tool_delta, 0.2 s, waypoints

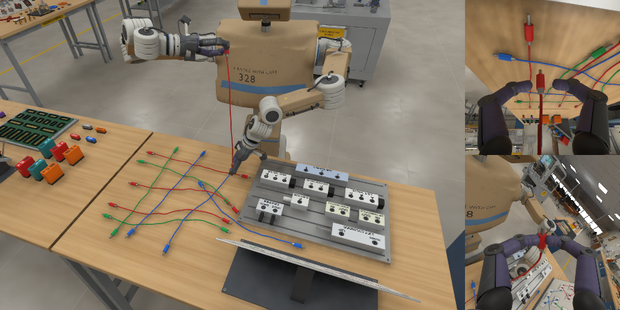R -25 346 842, 95 20 25, 32 -63 -71, 7, tips 0 -12 129, 0 11 130. L -35 799 794, -45 89 8, -19 -1 -98, 30, tips 0 23 130, 0 -23 130. Base. Camera 871, -3 68 73, 100 4 0

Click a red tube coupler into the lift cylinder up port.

R500500500500500500493t500513492i500476482 L499498501500500500492t500497500i500505500 B500500500
